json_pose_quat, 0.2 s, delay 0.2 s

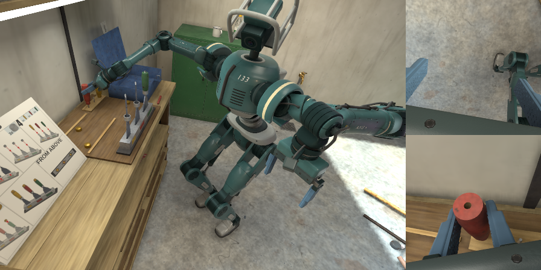R 612 -501 884, 77 -28 -57, -35 -94 0, 32. L 310 471 1043, 0 0 -100, 0 -100 0, 110. Base. Camera 755 639 1481, -50 -61 -61, -82 55 13
{"right": {"position": [0.612, -0.501, 0.884], "rotation": [0.081, 0.871, -0.156, 0.458], "gripper": 0.032}, "left": {"position": [0.310, 0.471, 1.043], "rotation": [0.000, 1.000, 0.000, 0.000], "gripper": 0.110}, "base": [0.000, 0.000, 0.000]}

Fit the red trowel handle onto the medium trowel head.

{"right": {"position": [0.594, -0.472, 0.928], "rotation": [0.089, 0.869, -0.172, 0.455], "gripper": 0.000}}
